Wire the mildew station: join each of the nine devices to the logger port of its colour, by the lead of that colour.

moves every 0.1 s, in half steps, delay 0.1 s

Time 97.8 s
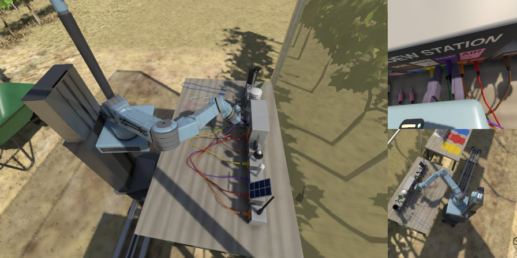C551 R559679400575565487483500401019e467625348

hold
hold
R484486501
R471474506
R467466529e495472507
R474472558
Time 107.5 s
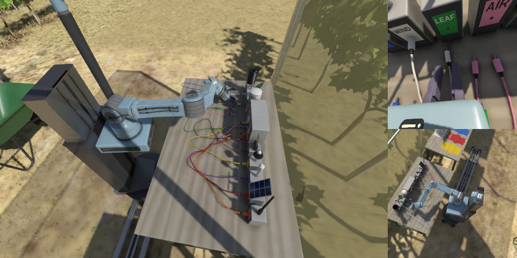C551 R555696465576564488484500401019e492636397

R533518500
R529520501
R518522499
R510520498
R502512500
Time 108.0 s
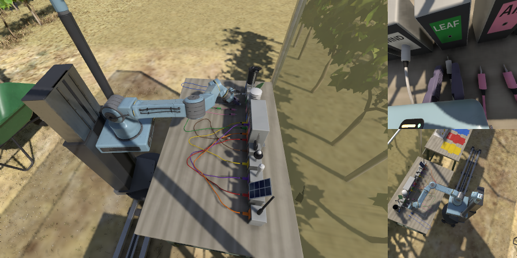C551 R562701464576564488484500401019e493640400

R500504500
hold
R500500500500500502481
hold
hold
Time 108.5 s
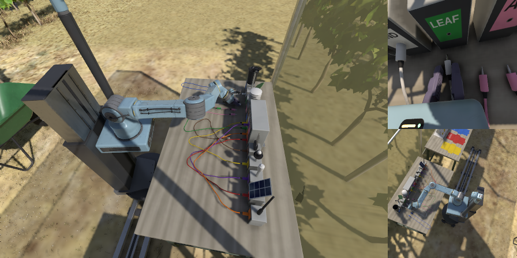C551 R562702464576564488484500401017e493641400

hold
hold
hold
hold
hold
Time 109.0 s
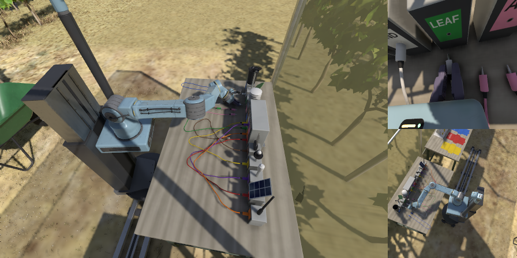C551 R562702464575565488484500401010e493641400

R496482501e499494496
R489464496
R485454466
R486458438500500498500
R488464417e479468423
R487470411e474472417
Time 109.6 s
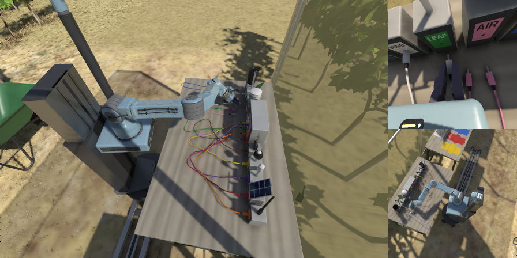C551 R560693457576564488484500401010e491634392

R488470405e470474416
R486472407e466476419
R488472405498502498500e460474418
R488472405e457474423
R488472407e453476425
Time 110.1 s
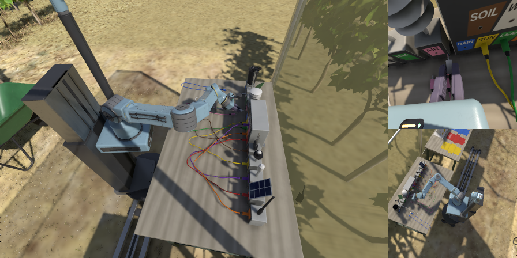C551 R556685432576564488484500401010e482627369

R487472413e452478430
R489478433
R495486454
R497494476
hold
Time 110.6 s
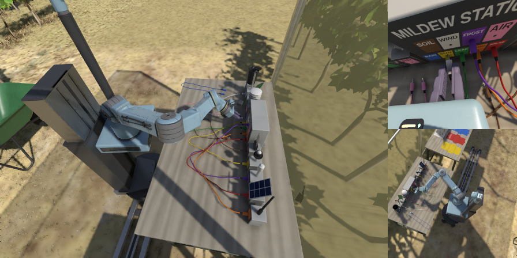C551 R553679412576563487484500401010e471621353

hold
hold
R510500498
R518498497500502502500
R518500497
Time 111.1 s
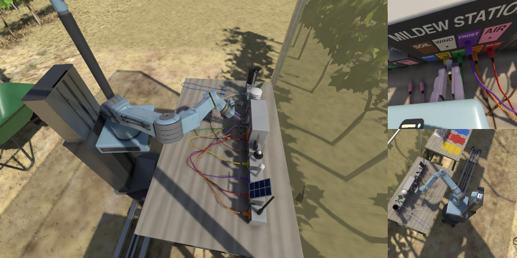C551 R554678411576563487484500401010e471621353

R516500499
R514500499
R514500497e504510501
R516500497e504512501
R520500496e505510503
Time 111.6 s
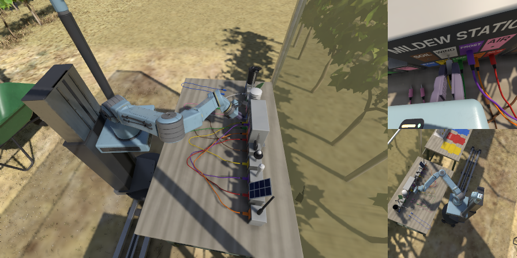C551 R558678410575564487483500402010e472622355

R526500495
R527500495
R524500495
hold
R510500498
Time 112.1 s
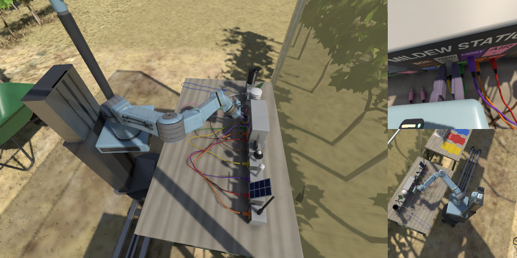C551 R561678410575565487483500401010e473623355

R504500499
R500500500
R498500500
hold
hold
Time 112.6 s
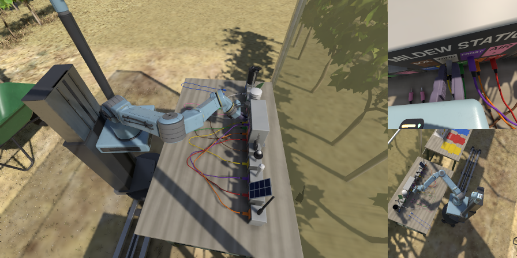C551 R561678410575564487483500402010e473623355

R498500500500500500510
R498500500500500500508
hold
hold
hold
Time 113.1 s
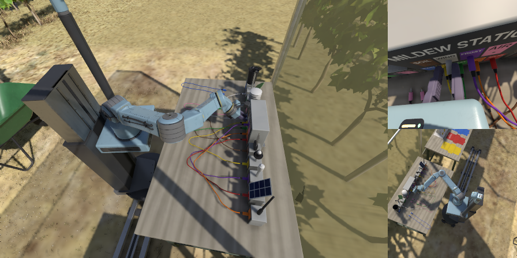C551 R560679410575564487483500402019e473623355

hold
R482486501
R463474507e484472491
R445478531e490470502
R440494556500502500500e506474523
R437510575e520478541
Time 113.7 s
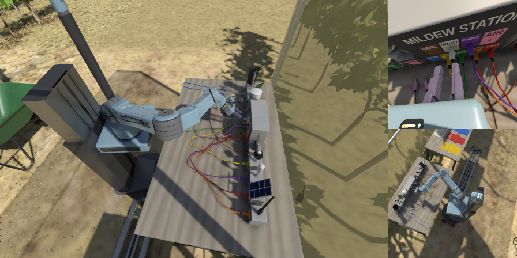C551 R551675414576564487483500402019e470618355

R438524581500504502500e529484554
R442536582e535494565
R444542582500504500500e538502570
R446546580e541512576
R444550580500502500500e540516582
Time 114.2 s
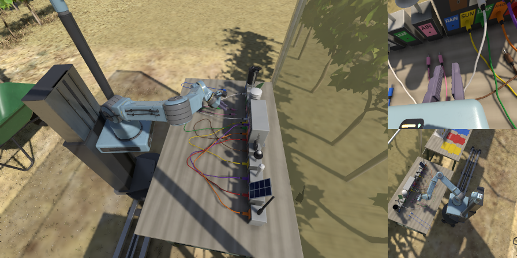C551 R535683436575564484480500402019e478615370

R446550580500504502500e537518587
R449548575e531518588
R460536559502502500500e522514571
R471526542e514512554
R485514519e507506525
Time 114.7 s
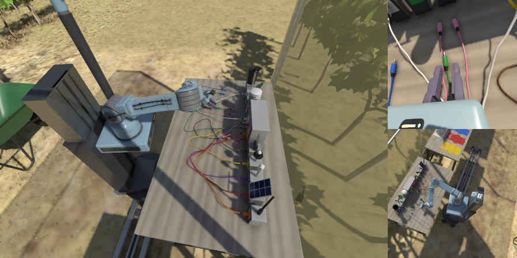C551 R522694455575564483478500403019e487620392

Re502504510
R500500500
hold
hold
hold
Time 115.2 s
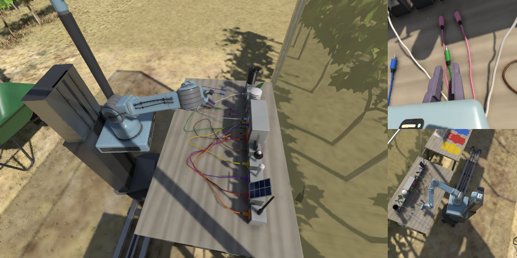C551 R521696457575564483478500403019e488621395

R516504497
R530508496498496500500
R534514496e504528481
R530516498500496500500
R520520498
R510520498
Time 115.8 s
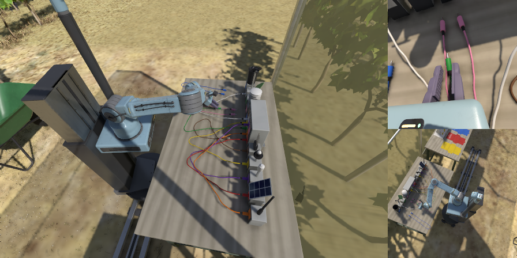C551 R527698456575564484480500402019e489626392

R502512500
R500504500
hold
R500500500500500500481
hold
